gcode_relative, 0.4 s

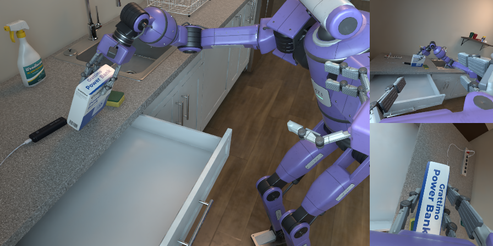R 780 -238 1099, 58 0 -81, 64 -62 46, 54. L 405 289 1294, 40 -91 -8, -81 -39 44, 128. Camera 834 727 1670, -28 -73 -62, -94 34 1

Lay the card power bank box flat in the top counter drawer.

T1 G91 G1 X-10.6 Y18.2 Z1.8 A0.0 B-0.2 C1.0 S48.5
